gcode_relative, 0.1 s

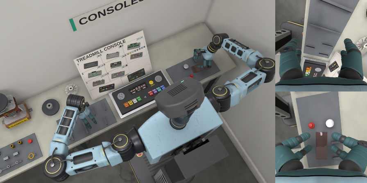R 387 -403 85, 2 41 -91, 99 -12 -3, 47, tips 19 -32 115, 19 31 115, -19 32 115, -19 -32 115. L 367 342 131, 0 0 -100, 96 28 0, 112, tips 19 66 131, 19 -66 131, -19 -66 131, -19 66 131. Base. Camera -118 263 1435, 34 -17 -92, -45 -89 0

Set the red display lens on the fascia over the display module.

T1 G91 G1 X-0.7 Y-1.6 Z-9.9 A0.1 B-0.1 C-0.1 S47.2
